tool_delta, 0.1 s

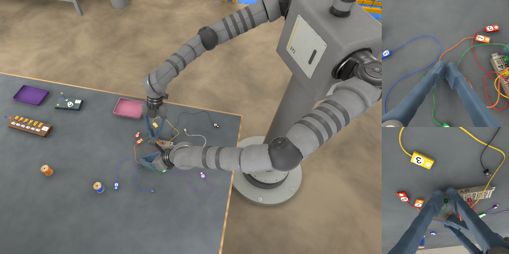R -178 992 603, -10 90 -41, 97 0 -23, 6. L -209 997 484, -70 67 25, 52 23 82, 2. Camera 1016, -1 84 55, 100 2 0

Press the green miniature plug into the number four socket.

R500500500500500500504 L499502502500500500504
